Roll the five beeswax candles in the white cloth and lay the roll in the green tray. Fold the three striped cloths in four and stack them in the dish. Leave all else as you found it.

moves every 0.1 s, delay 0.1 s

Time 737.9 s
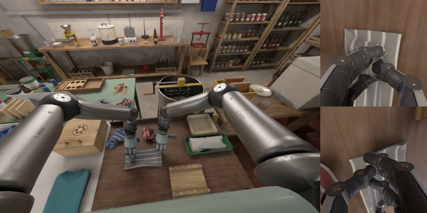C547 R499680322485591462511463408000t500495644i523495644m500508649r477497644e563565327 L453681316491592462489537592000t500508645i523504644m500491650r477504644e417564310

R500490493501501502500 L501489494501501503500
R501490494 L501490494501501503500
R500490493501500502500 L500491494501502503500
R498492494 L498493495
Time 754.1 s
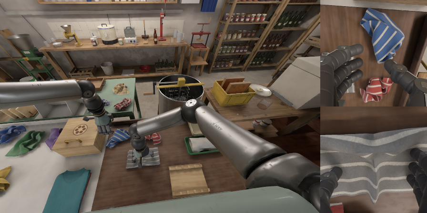C547 R472688313499600500401499488103t500441647i523561648m500562648r477561648e537580320 L421644342499600500488500599032t500526645i523476647m500476647r477476646e383538289

Rt500506500i500495500m500496500r500496500
Rt500507500i500495500m500496500r500496500
Rt500507500i500495500m500496500r500496500
Rt500507500m500495500r500495500
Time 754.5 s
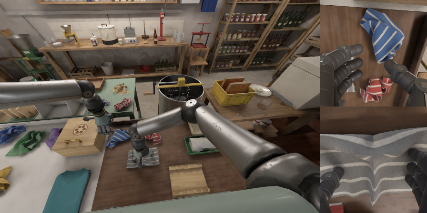C547 R472688313499600500401499488097t500445646i523558647m500559648r477558648e537580320 L421644342499600500488500599032t500526645i523476647m500476647r477476646e383538289

Rt500507500i500495500m500495500r500495500
R502503499m500495500r500495500
Rt500507500i500495500m500495500r500495500
Rt500507500i500495500m500495500r500495500
Rt500507499i500494500m500495500r500495500
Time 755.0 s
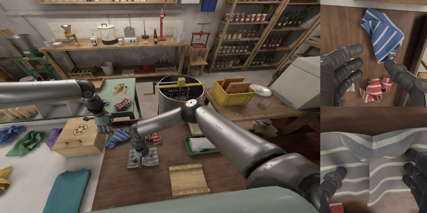C547 R472688313499600500401499488088t500449646i523554647m500554647r477553647e537580320 L421644342499600500488500599032t500526645i523476647m500476647r477476646e383538289

Rt500507499i500494500m500495500r500495500
Rt500507499i500494500m500495500r500495500
Rt500507500i500494500m500494500r500494500
R503503498t500506500i500494500m500494500r500494500
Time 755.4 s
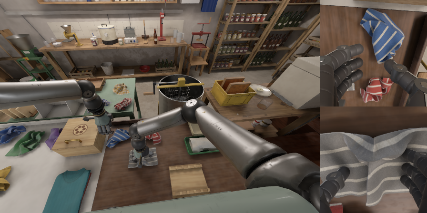C547 R472688313499600500401499488079t500454645i523549647m500550647r477550647e537580320 L421644342499600500488500599032t500526645i523476647m500476647r477476646e383538289

Rt500506500i500494500m500494500r500494500
Rt500507499i500494500m500494500r500494500
R502503499t500507499i500494500m500494500r500494500
Rt500508499i500492500m500493500r500492500
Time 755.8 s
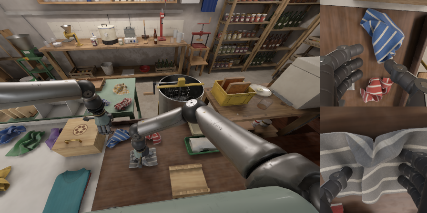C547 R472688313499600500401499488069t500459645i523545646m500545647r477545647e537580320 L421644342499600500488500599032t500526645i523476647m500476647r477476646e383538289

Rt500505500
R503503499t500502500m500494500r500494500
Rt500501500i500495500m500495500r500495500
hold
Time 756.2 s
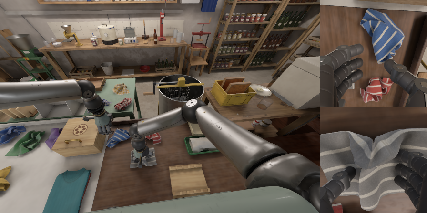C547 R472688313498600500401498488060t500463644i523540646m500540646r477540647e537580320 L421644342499600500488500599032t500526645i523476647m500476647r477476646e383538289

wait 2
Rt500500501
hold
Rt500499500i500499500m500499500r500499500
Rt500497500i500501500m500501500r500501500
Rt500494500i500503500m500503500r500503500
hold
Rt500494500i500504500m500503500r500503500
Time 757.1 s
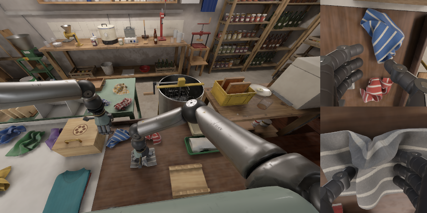C547 R472688313499600500401499488060t500461645i523538646m500539646r477539646e537580320 L421644342499600500488500599032t500526645i523476647m500476647r477476646e383538289

R502502499t500495501i500504501r500503501
Rt500495501m500503501
Rt500499501i500501501m500500501r500501501
Rt500504500i500498500m500498500r500499500
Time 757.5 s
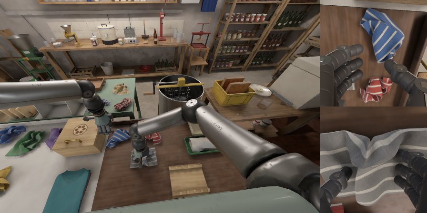C547 R473688313499600500401499488067t500457645i523540646m500541647r477540647e537580320 L421644342499600500488500599032t500526645i523476647m500476647r477476646e383538289

Rt500509499i500496500m500496500r500496500
Rt500513498i500494499m500494499r500494499
Ri500494500m500494500
Rt500510499i500494500m500493500r500494500
Rt500506500i500495500r500495500
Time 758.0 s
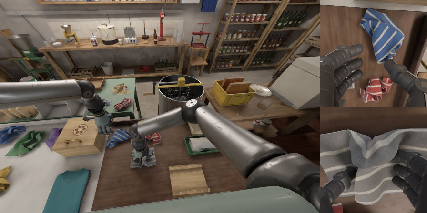C547 R472688313499600500401499488052t500467644i523536646m500536646r477536646e537580320 L421644342499600500488500599032t500526645i523476647m500476647r477476646e383538289

R503503499t500502500r500497500
Rt500497500i500499500m500499500r500499500
Rt500494501i500501501m500501501r500502501
Rt500493501m500502500
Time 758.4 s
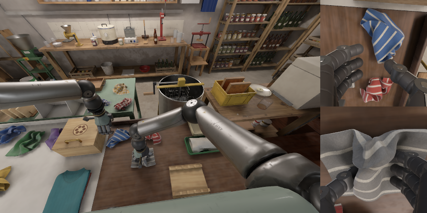C547 R472688313498600500401498488048t500469644i523534646m500534646r477533646e537580320 L421644342499600500488500599032t500526645i523476647m500476647r477476646e383538289

Rt500493502i500502501r500503501
Rt500494501i500502501m500502500
R502502499t500494501
Rt500497500i500500501r500501500
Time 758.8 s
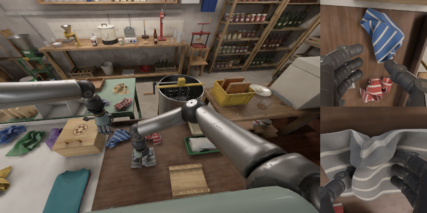C547 R472688313499600500401499488055t500463645i523535647m500535646r477534647e537580320 L421644342499600500488500599032t500526645i523476647m500476647r477476646e383538289

R502503499t500499500
Rt500504500i500499500m500499500r500498500
Rt500508499i500497500m500497500r500496500
Rt500512498i500495499m500495500r500494499
R502502499t500512497i500494499m500494499r500494499
Rt500510498i500493499m500494499r500494499
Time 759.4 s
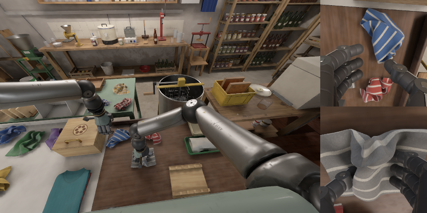C547 R472688313499600500401499488043t500471644i523532646m500532646r477530646e537580320 L421644342499600500488500599032t500526645i523476647m500476647r477476646e383538289

R502502499t500507499i500494500m500494500r500494500
R503502499i500495500
R503503499t500501501
Rt500499501
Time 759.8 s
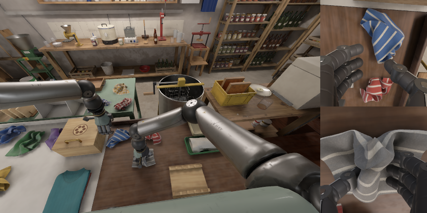C547 R472689313498600500401498488032t500477643i523526645m500526646r477525646e537580320 L421644342499600500488500599032t500526645i523476647m500476647r477476646e383538289

Ri500499501
Rt500498501i500499501
Rr500500501
Rt500496502i500501501m500501501r500501501
Ri500500501m500500501
R503502499t500498502i500501501m500501501
R503503499t500499501i500497501m500497501r500498501
Rt500503500i500499500m500498500r500498500
R503503499t500507498i500496499m500496499r500496499
Rt500510497i500495499m500495499r500494499
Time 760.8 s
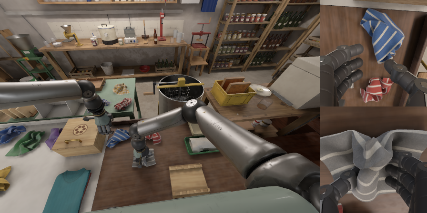C547 R472688313499600500401499488032t500476645i523525646m500525647r477525647e537580320 L421644342499600500488500599032t500526645i523476647m500476647r477476646e383538289

Rt500510497i500495499m500495499r500494499
Rt500508498i500495499m500495499r500495499
Ri500496499m500496499r500496499
Rt500504500i500496500m500496500r500496500
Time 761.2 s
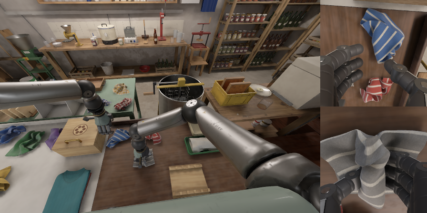C547 R472689313499600500401499488017t500485642i523520645m500520645r477519645e537580320 L421644342499600500488500599032t500526645i523476647m500476647r477476646e383538289

Rt500503500
R503502499t500501500
R503503499t500500501
Rt500498502i500500501m500500501r500500501
Rt500497502
hold
Rt500497501
R503503499t500496501r500501501
Rt500495502i500500501
Rt500495502
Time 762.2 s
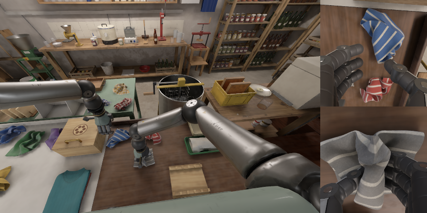C547 R472688313499600500401499488016t500484644i523518646m500518646r477517646e537580320 L421644342499600500488500599032t500526645i523476647m500476647r477476646e383538289

Rt500495502r500502501
Rt500494501m500501501
Rt500493501i500501501
hold
Rt500494502m500501501r500503501
R503503499i500501501
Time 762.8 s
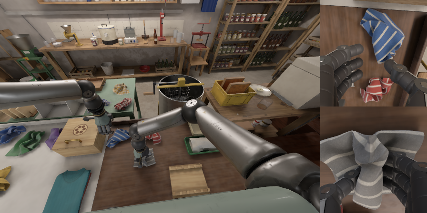C547 R472688313499600500401499488020t500480644i523518646m500518646r477517646e537580320 L421644342499600500488500599032t500526645i523476647m500476647r477476646e383538289

Rr500502501
Rt500502500i500497500m500496500r500497500
R503502499t500504500i500495500m500495500r500495500
Rt500505500m500495500
R502501499i500496500m500495500r500495500
Rt500505500i500496500m500495500r500495500
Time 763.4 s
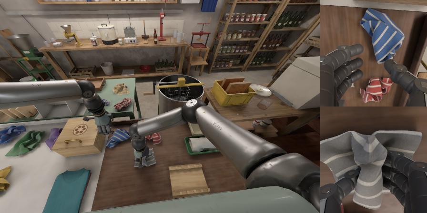C547 R473688313499600500401499488014t500482645i523514646m500514647r477514647e537580320 L421644342499600500488500599032t500526645i523476647m500476647r477476646e383538289

Rt500505500i500496500m500495500r500495500
Rt500505500i500496500m500494500r500495500
Rt500505500i500496500m500494500r500495500
Rt500505500i500496500m500494500r500494500
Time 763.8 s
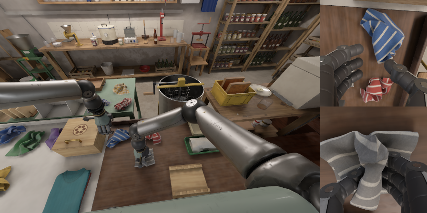C547 R473688313499600500401499488007t500486645i523510646m500510647r477509647e537580320 L421644342499600500488500599032t500526645i523476647m500476647r477476646e383538289

Rt500506500i500495500m500498499r500494500
Rt500501499i500495500r500494499
Ri500495500r500494499
Rt500500499i500494500
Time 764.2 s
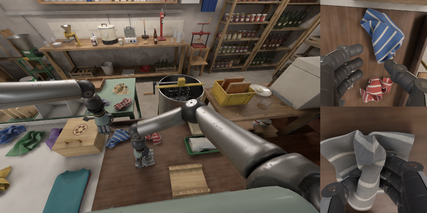C547 R473688313499600500401499488006t500487646i523506647m500510647r477505647e537580320 L421644342499600500488500599032t500526645i523476647m500476647r477476646e383538289

R502501499t500502499i500499499r500499499
Rt500507498i500498499m500497499r500498499
Rt500511496i500497498m500495498r500496498
Rt500513495i500495497m500493497r500494497
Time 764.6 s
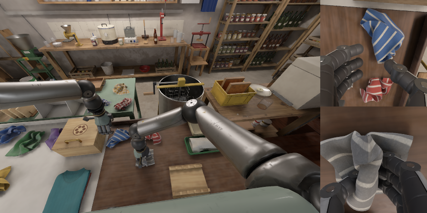C547 R473688312499600500401499488005t500487645i523504647m500510647r477503647e537580320 L421644342499600500488500599032t500526645i523476647m500476647r477476646e383538289

hold
R501502499i500496498
hold
R501501499
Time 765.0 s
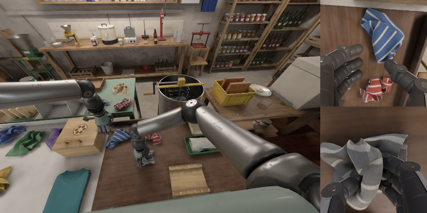C547 R473688313499600500401499488003t500489644i523502645m500510647r477501646e537580320 L421644342499600500488500599032t500526645i523476647m500476647r477476646e383538289

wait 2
R501498499
R501497499
R500495499
R500491499m500493498
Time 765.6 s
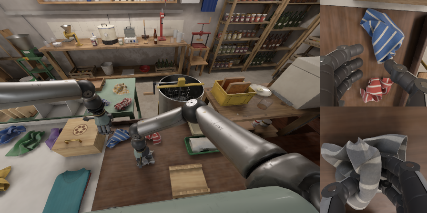C547 R473687312499600500401499488003t500490644i523502645m500510647r477501646e537580320 L421644342499600500488500599032t500526645i523476647m500476647r477476646e383538289

R500489499
R500488499
R501488499
R501487499500500499500
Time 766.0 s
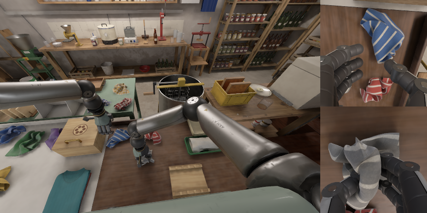C547 R473682312499600500401499488003t500490644i523501645m500510647r477501646e538577321 L421644342499600500488500599032t500526645i523476647m500476647r477476646e383538289

R501487499
R501488500
R502488500
R503488499499500500500
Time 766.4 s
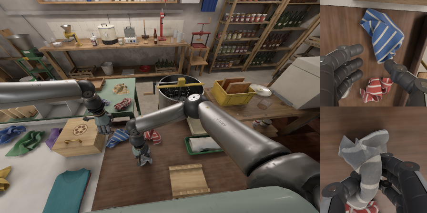C547 R473677313500600500401500488003t500490644i523501645m500510647r477501645e538574322 L421644342499600500488500599032t500526645i523476647m500476647r477476646e383538289

R503487500
R503487500
R503488500
R503488500
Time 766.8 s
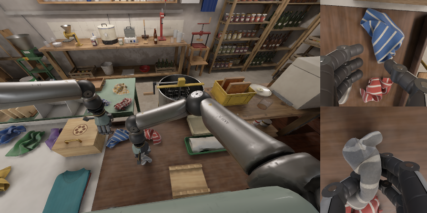C547 R474672313500600500401500488003t500490644i523501645m500510647r477501645e540571324 L421644342499600500488500599032t500526645i523476647m500476647r477476646e383538289

R503489500
R503491499
R502493499e500490502
R502494499e499488502
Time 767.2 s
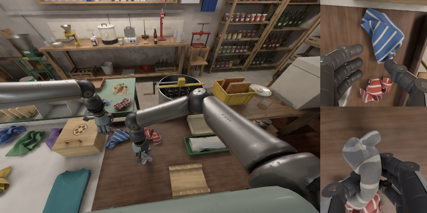C547 R474668313500600499401500488003t500490644i523501645m500510647r477501645e541568324 L421644342499600500488500599032t500526645i523476647m500476647r477476646e383538289

Re499493501 L501499499
R501499499
hold
hold
hold
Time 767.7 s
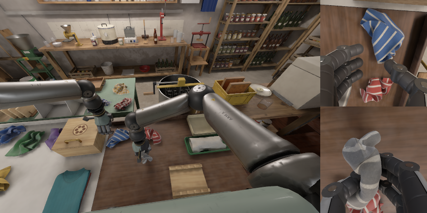C547 R475667313500600499401500488003t500490644i523501645m500510647r477501645e540566325 L421644342499600500488500599032t500526645i523476647m500476647r477476646e383538289

hold
R504497501
R507493503
R511490506
R514487507
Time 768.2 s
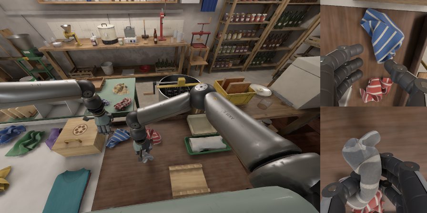C547 R477665315500600500401500488003t500490644i523501645m500510647r477501645e544564326 L421644342499600500488500599032t500526645i523476647m500476647r477476646e383538289

R517484509e517484505
R519483511e515475505
R520482511e516478504
R520482511500501500500e519484503
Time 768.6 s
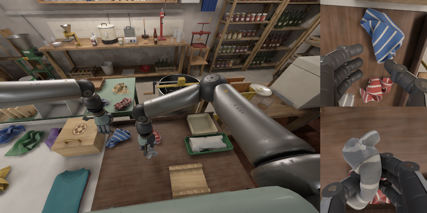C547 R485657320500600500401500488003t500490644i523501645m500510647r477501645e551555328 L421643342499600500488500599032t500526645i523476647m500476647r477476646e383537288

R521484512e521486502
R522487513e522491501
R524491514e523494499
R524495513e522495500
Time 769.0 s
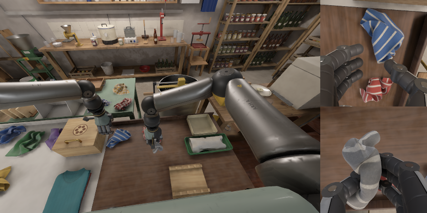C547 R494652326500600500401500488003t500490644i523501645m500510647r477501645e561551328 L421644342499600500488500599032t500526645i523476647m500476647r477476646e383538289

R524496514e521495499
R524497515
R524498514
R525498514
